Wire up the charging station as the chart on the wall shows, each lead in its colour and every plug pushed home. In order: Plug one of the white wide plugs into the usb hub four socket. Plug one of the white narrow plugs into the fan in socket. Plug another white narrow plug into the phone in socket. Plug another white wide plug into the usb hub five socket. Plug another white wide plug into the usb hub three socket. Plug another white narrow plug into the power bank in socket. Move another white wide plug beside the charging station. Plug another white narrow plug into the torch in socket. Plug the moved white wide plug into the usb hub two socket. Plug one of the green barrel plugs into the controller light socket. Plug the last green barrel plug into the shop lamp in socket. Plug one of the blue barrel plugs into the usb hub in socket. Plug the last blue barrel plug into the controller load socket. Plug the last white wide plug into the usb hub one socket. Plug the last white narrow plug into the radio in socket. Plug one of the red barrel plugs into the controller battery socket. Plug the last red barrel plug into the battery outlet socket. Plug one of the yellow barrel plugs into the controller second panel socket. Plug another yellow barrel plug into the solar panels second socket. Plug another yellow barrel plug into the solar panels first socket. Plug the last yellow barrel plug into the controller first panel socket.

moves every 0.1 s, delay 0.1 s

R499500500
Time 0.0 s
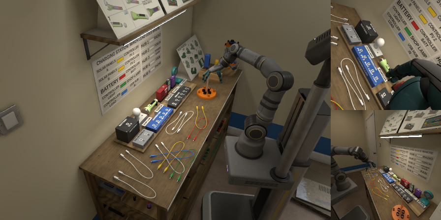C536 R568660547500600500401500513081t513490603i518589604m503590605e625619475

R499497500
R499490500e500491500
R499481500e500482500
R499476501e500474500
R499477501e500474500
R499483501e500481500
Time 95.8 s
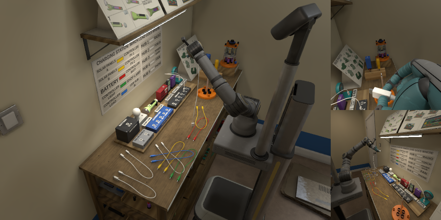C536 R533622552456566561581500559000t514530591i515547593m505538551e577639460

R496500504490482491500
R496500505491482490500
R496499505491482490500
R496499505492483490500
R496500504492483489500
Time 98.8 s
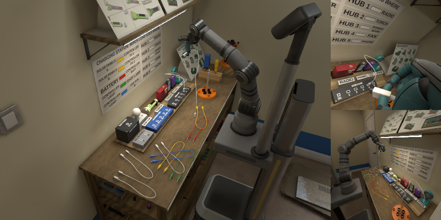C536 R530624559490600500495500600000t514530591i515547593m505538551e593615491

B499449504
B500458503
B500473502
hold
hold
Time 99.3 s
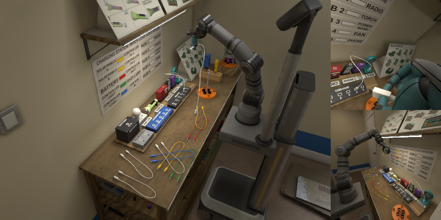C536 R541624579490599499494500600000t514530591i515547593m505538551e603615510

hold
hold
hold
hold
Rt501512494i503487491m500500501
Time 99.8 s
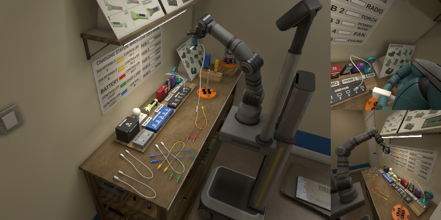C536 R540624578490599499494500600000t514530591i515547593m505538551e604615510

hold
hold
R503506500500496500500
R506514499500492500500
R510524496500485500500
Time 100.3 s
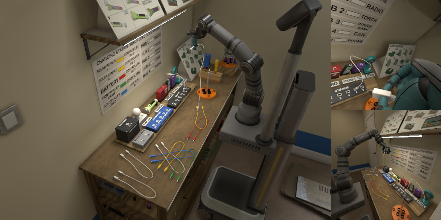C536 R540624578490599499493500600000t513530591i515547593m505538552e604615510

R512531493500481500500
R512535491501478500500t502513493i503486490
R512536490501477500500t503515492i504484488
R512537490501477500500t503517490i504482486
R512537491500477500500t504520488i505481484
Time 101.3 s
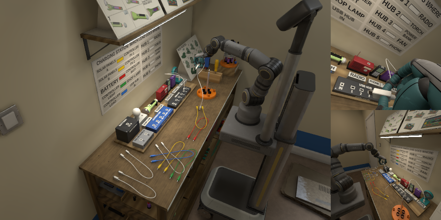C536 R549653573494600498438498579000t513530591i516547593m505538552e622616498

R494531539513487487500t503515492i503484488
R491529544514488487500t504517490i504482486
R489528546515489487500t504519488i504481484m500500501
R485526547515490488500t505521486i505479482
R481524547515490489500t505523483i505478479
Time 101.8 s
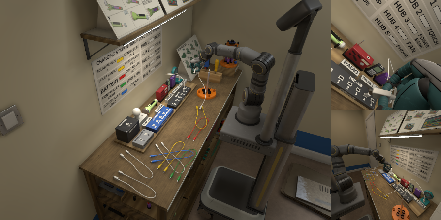C536 R547666589511598515423499564000t513530591i516547593m505538552e615613509

R478519544514492492500
R476513540512493494500e473503529
R475509536511495496500t505523484e464509516
R471510537510495495500e456515514
R466513543511495494500e450521518
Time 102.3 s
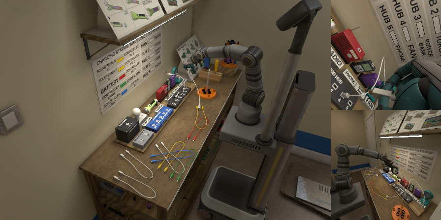C536 R539673607521591535416499555000t513530591i516547593m505538553e605612523

R461515548512495494500
R459516551513495494500
R458516552513494494500
R458517552513494494500
R459522550512494495500
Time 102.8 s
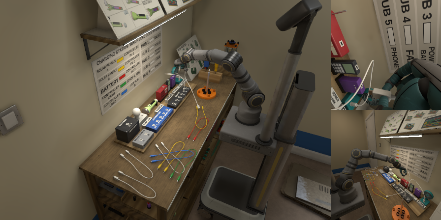C536 R524678627527582551412498548000t513530591i516547593m505538553e584623533

R460529545511495496500
R465536536509496497500
R473540525
R482538514
R488531507
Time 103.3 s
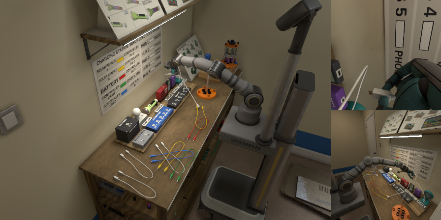C536 R509690645529571564409498542000t513530591i516547593m505538553e570642547

R493521504
Rt505520487i504480483
Rt504516490i503483487m500500499
Rt503512493i502487490
Rt503511494i502487491
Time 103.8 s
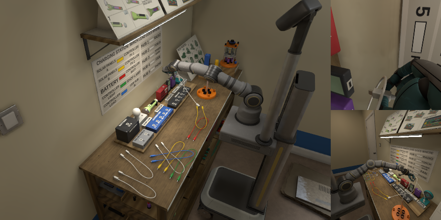C536 R506699647528571565409498542000t513530591i516547593m505538553e568649549

hold
hold
hold
hold
R501499499
hold
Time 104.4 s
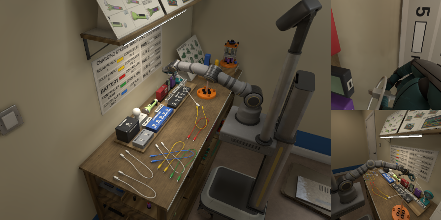C536 R506699647528571565409497542000t513530591i516547593m505538552e568649549

hold
hold
hold
R500505498502502501500
R500510496505504503500
R500515494506505504500
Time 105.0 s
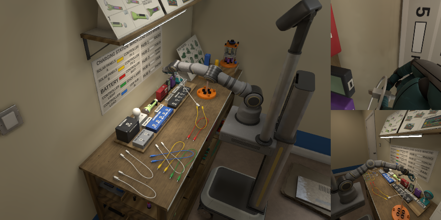C536 R506699646528571565410497543000t513530591i516547593m505538552e568649549

R500515495507505504500t503513493i502488492m500500501
R500513498
R500511500
hold
hold
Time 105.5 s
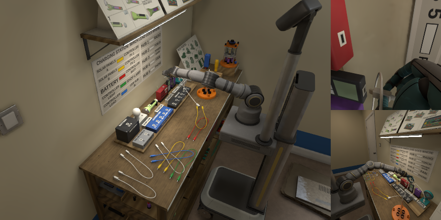C536 R506705645529567568412490547000t513530591i515547593m505538553e564655542

hold
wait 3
R501502501498498498500
R500503502497495496500
R500503504497495496500
R500502504
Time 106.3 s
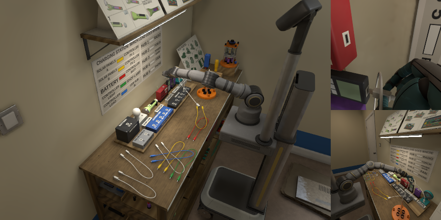C536 R506706645529568568411492545000t513530591i515547593m505538553e564655544

R500502504
R500502503
R500502502
R500503501
R500503500
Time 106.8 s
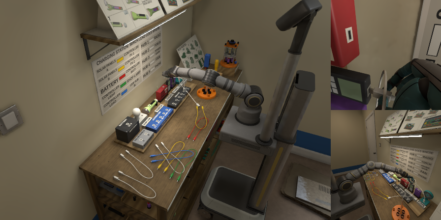C536 R506707646528568568410495543000t513530591i515547593m505538553e565654546

R500504499t503515491i503485490
Rt504517490i504483488
Rt504520488i504481486
Rt505521486i505479484
R501503500t505523483i505478481
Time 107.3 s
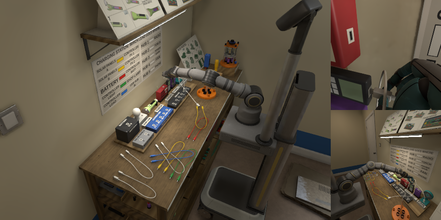C536 R506707646528568568410494543000t513530591i516547593m505538553e565655546

Rt506524483i506477480
hold
hold
R501504500
R501506500
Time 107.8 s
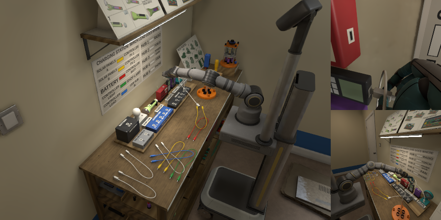C536 R506707646528568568410494543000t513530591i515547593m505538553e565655546

R501507500
R502508499
R501508499
R501509499
hold
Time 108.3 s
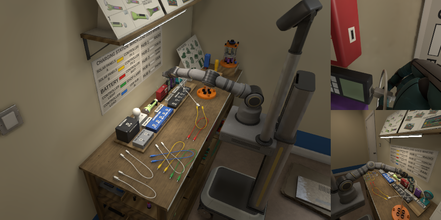C536 R506707646528568568410494543000t512530591i515547593m505538553e565655546

hold
hold
R500506498
hold
hold
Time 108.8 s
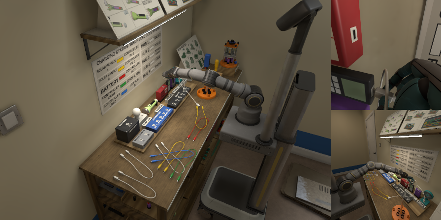C536 R506708646528568568410494543000t512531591i515547593m505538553e564655546

R500507497
R500508496
R500510496
R500511495
hold
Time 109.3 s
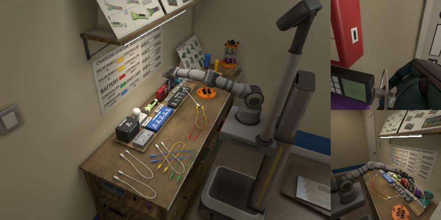C536 R506708646528568568410494543000t512531591i515547593m505538553e564655546

hold
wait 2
R500505498
R500502499
R500500499
R500499499t507524482i506476479
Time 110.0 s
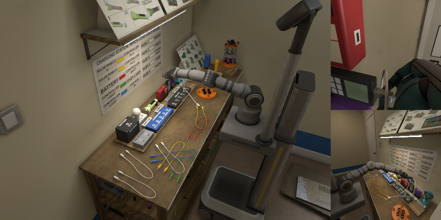C536 R506709646528568568410494543000t512531591i515547593m505538553e564655545

R501498499
R501497499
hold
hold
R500499499
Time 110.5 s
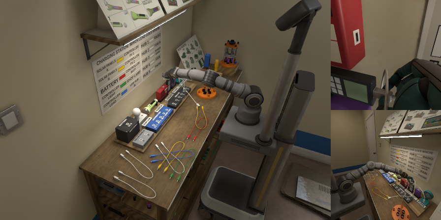C536 R506709646528568568410495543000t512531591i516547593m505538553e564655545

R500501499t505518488i504482486m500499502
Rt503504497i501497495m500498506
Rt502493500i499508498m500500507
R499498496t502490500i499510498m500500508
R497492492t501489501i498510499m500499504
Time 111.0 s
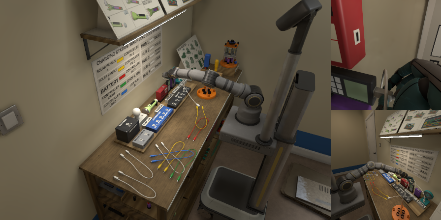C536 R506709646528568568410495543000t513530590i516549592m505537557e564655545

R495481487499500500500t500494500i499505500m500500503
R494470485497500500500t500499500m500500501
R495457487494500500500i500499501
R498447491491500501500
R508443493487500502500i500499500
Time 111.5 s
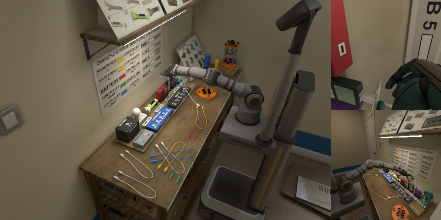C536 R504701641528570566410496543013t514521591i514558591m505537562e566650543

R519445490484500504500
R533456485481500506500
R544469480480500508500e541449495
R552482476480500509500
R555490473480500509500
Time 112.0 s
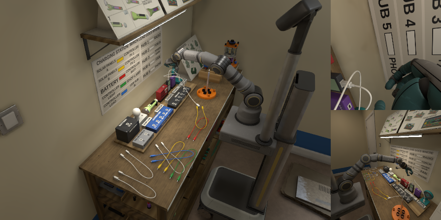C536 R512681635523584549410500543013t514522591i514557591m505537562e578631545

R557493472480500509500
R557494471479500508500
R557494472479501509500
R557495472479501509500
R555495474480501508500
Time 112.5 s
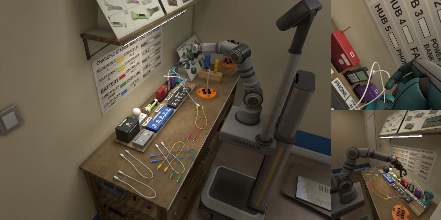C536 R535677622510597523410499543013t514522591i514557591m505537562e601615542

R551496475482500508500
R544496479484500506500
R535497483487500505500
R522499490
hold
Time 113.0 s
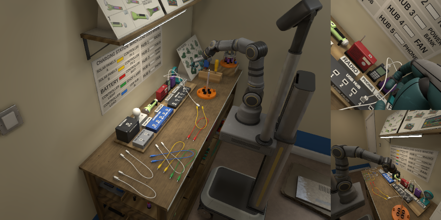C536 R555675611499600499410499543013t514522591i514557591m505537562e618610537

R503501499498500500500
hold
R500500501
hold
B500496500
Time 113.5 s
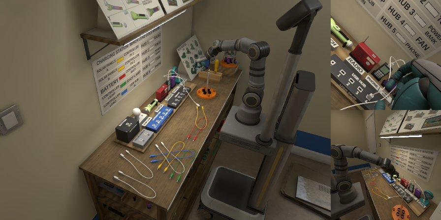C536 R557675610498600495410500543013t514522591i514557591m505537562e619609537

B500486500
B500471500
B500456500
B500445499
B500440499
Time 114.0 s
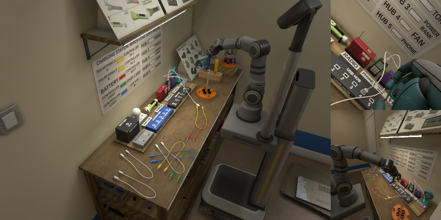C536 R562675619498600496410500544013t514522591i514557591m505537562e624609546

B500440499
B500445500
B499454500
B499466500
B500482499
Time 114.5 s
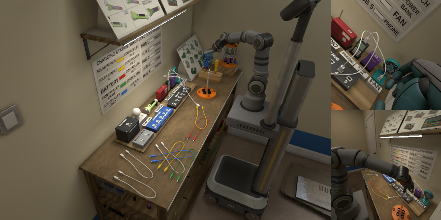C536 R576675645498600495410500544013t514522591i514557591m505537562e637609571

hold
hold
hold
hold
hold
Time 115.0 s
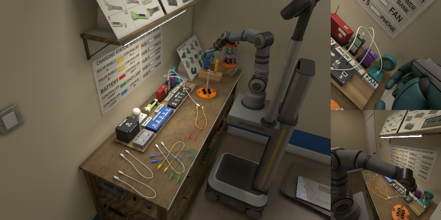C536 R578675649498600495410500544013t514522591i514557591m505537562e639609575

hold
R496503497498497501500t500499500i500501500
R493507493496493502500
R490512487493488503500
R488516484490484503500
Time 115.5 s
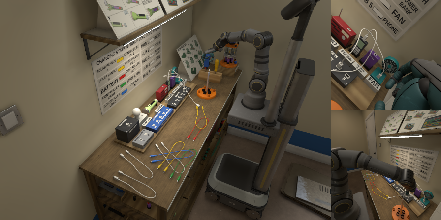C536 R576677647497600493408500540014t514521591i514558591m505537562e638610576

R487517482489482504500
R486518481488481503500
R486518481488481503500
R486518481488481502500
R486519480487481501500
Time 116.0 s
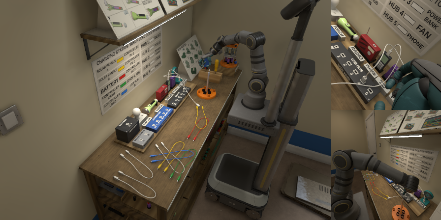C536 R571684639497597476401500515014t514521591i514558591m505537562e630612582

R486519480487482501500
R486519480487482500500
R486518481488482499500
R486519480488481498500
R486519481488481498500
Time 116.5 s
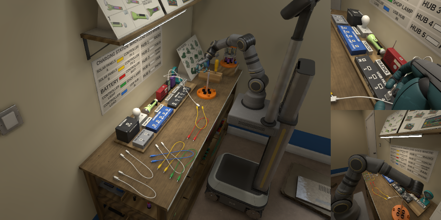C536 R565691630506591459401501487014t514521591i514558591m505537562e620618590

R486520480488481497500
R486520480488481497500
R486520480488481496500
R486520480488481495500
R486520480489482495500
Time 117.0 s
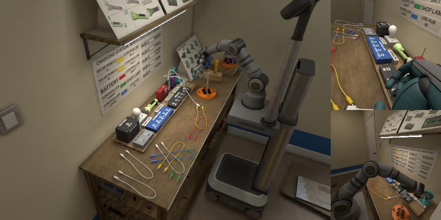C536 R560699621523582448408500460014t514521591i514558591m505537562e610628597

R486521480490482494500
R486521479490482494500
R486524479490481493500
R487533481491483493500
R489543484493485494500
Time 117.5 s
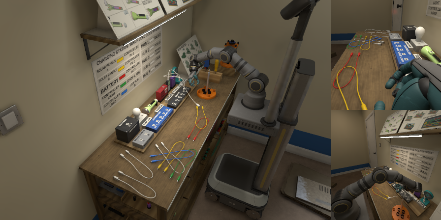C536 R554708612545571446422500437014t514521591i514558591m505537562e600642602

R493548489495490496500
R497547494
R499539498
R500530500e495522501
R500518501
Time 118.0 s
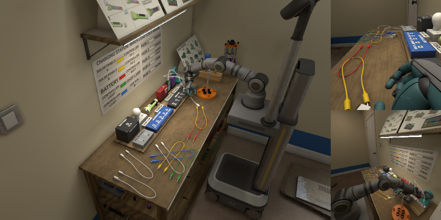C536 R552726609554565447430500428014t514521591i514558591m505537562e593661605

hold
hold
hold
hold
R505505494t500501500i500499500
R511511486
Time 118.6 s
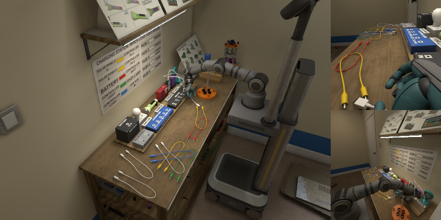C536 R552730609554566447430500429014t514521591i514558591m505537562e592664605

R517518478
R519523475
R516525480
R511525487
R506519494500501499500
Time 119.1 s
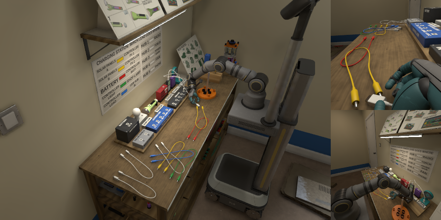C536 R559738600554566447430500429013t514522591i514557591m505537562e592659603

R502513498
hold
R500503500
hold
hold
Rt500504499i500495500
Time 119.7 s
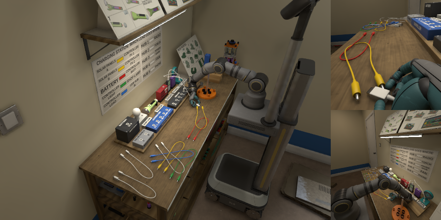C536 R559743599554565447429500429013t515522591i514557591m505537562e591662603

Rt500504500
Rt500504500
Rt500498500i501495500
hold
Rt499499500i500499500
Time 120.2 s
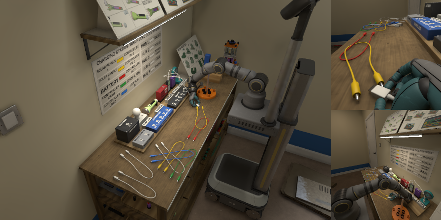C536 R559743599554565447429500429008t515524591i515552592m505537562e591662603

Rt500505498i501497498m500500499
Rt500510496i501493495m500500497
Rt501514494i502489494
Rt500509497i501492497
Rm500500497
